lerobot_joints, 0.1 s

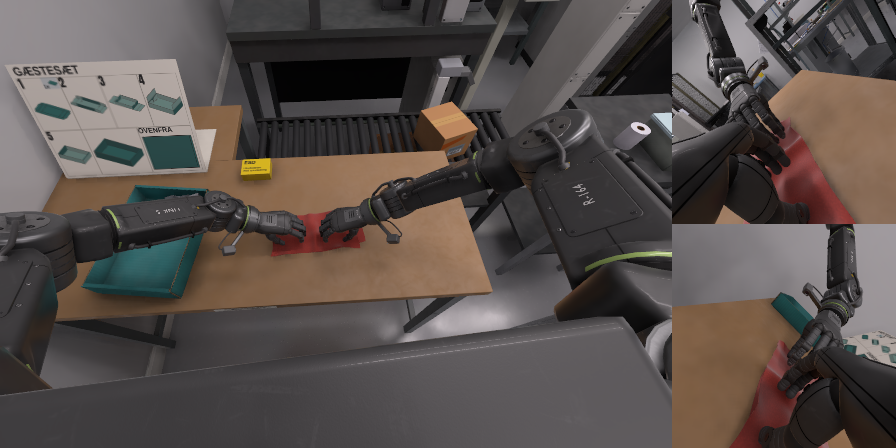R joints 77 27 -135 81 20 24 45, 445 -48 820, 1 27 -96, 3 96 27, 39, tips 13 14 104, 17 66 105, 4 66 105, -11 66 102, -23 68 92. L joints 63 36 -109 76 -28 33 76, 453 70 820, -1 -28 -96, 3 96 -28, 39, tips 13 -14 104, 17 -66 105, 3 -66 105, -11 -66 102, -23 -68 92. Torso joints 818. Base. Head -7 60. Camera 119 -8 1471, 49 -6 -87, -12 -99 0
{"right_j1.pos": 76.9, "right_j2.pos": 27.2, "right_j3.pos": -134.7, "right_j4.pos": 80.5, "right_j5.pos": 19.6, "right_j6.pos": 23.6, "right_j7.pos": 44.5, "right_grip.pos": 48, "right_thumb_x.pos": 12.6, "right_thumb_y.pos": 14.3, "right_thumb_z.pos": 104.2, "right_index_x.pos": 17.3, "right_index_y.pos": 65.9, "right_index_z.pos": 105.3, "right_middle_x.pos": 3.5, "right_middle_y.pos": 65.8, "right_middle_z.pos": 105.3, "right_ring_x.pos": -10.9, "right_ring_y.pos": 65.8, "right_ring_z.pos": 101.8, "right_little_x.pos": -23.2, "right_little_y.pos": 67.6, "right_little_z.pos": 91.6, "left_j1.pos": 63.0, "left_j2.pos": 35.6, "left_j3.pos": -108.9, "left_j4.pos": 76.2, "left_j5.pos": -28.5, "left_j6.pos": 32.5, "left_j7.pos": 75.6, "left_grip.pos": 49, "left_thumb_x.pos": 12.7, "left_thumb_y.pos": -13.9, "left_thumb_z.pos": 104.3, "left_index_x.pos": 17.3, "left_index_y.pos": -65.7, "left_index_z.pos": 104.8, "left_middle_x.pos": 3.5, "left_middle_y.pos": -65.7, "left_middle_z.pos": 104.9, "left_ring_x.pos": -10.6, "left_ring_y.pos": -66.3, "left_ring_z.pos": 102.4, "left_little_x.pos": -23.2, "left_little_y.pos": -67.9, "left_little_z.pos": 91.8, "t1.pos": 818.1, "forward.pos": 0.0, "left.pos": 0.0, "turn_left.pos": 0.0, "pan.pos": -6.8, "tilt.pos": 60.2}

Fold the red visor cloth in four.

{"right_j1.pos": 76.5, "right_j2.pos": 27.3, "right_j3.pos": -134.6, "right_j4.pos": 79.9, "right_j5.pos": 19.5, "right_j6.pos": 24.0, "right_j7.pos": 44.6, "right_grip.pos": 57, "right_thumb_x.pos": 12.6, "right_thumb_y.pos": 6.9, "right_thumb_z.pos": 105.1, "right_index_x.pos": 17.3, "right_index_y.pos": 66.1, "right_index_z.pos": 105.4, "right_middle_x.pos": 3.5, "right_middle_y.pos": 65.6, "right_middle_z.pos": 105.3, "right_ring_x.pos": -10.8, "right_ring_y.pos": 65.1, "right_ring_z.pos": 102.6, "right_little_x.pos": -23.4, "right_little_y.pos": 67.1, "right_little_z.pos": 91.9, "left_j1.pos": 62.7, "left_j2.pos": 35.5, "left_j3.pos": -108.7, "left_j4.pos": 75.9, "left_j5.pos": -28.3, "left_j6.pos": 32.8, "left_j7.pos": 75.3, "left_grip.pos": 52, "left_thumb_x.pos": 13.6, "left_thumb_y.pos": -11.7, "left_thumb_z.pos": 104.7, "left_index_x.pos": 17.2, "left_index_y.pos": -65.8, "left_index_z.pos": 104.8, "left_middle_x.pos": 3.5, "left_middle_y.pos": -65.7, "left_middle_z.pos": 104.9, "left_ring_x.pos": -10.6, "left_ring_y.pos": -66.4, "left_ring_z.pos": 102.4, "left_little_x.pos": -23.2, "left_little_y.pos": -68.0, "left_little_z.pos": 91.8, "t1.pos": 817.8, "forward.pos": 0.0, "left.pos": -0.2, "turn_left.pos": 0.0, "pan.pos": -6.9, "tilt.pos": 60.1}
